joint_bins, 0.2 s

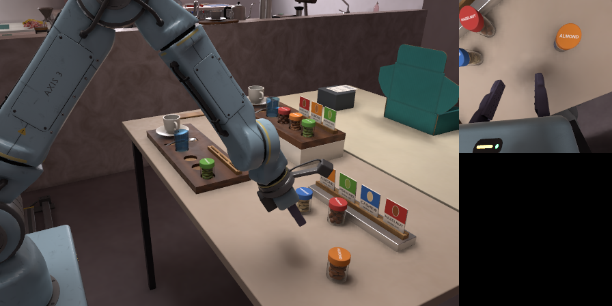R joints -2 31 -17 117 70 6 115, 591 -111 99, 49 -15 -86, -30 -95 -1, 54. Torso joints 527. Base. Camera 178 -633 542, 40 81 -42, 89 -45 0

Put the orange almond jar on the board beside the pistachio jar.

142 135 122 118 111 138 137 190 128 128 128 128
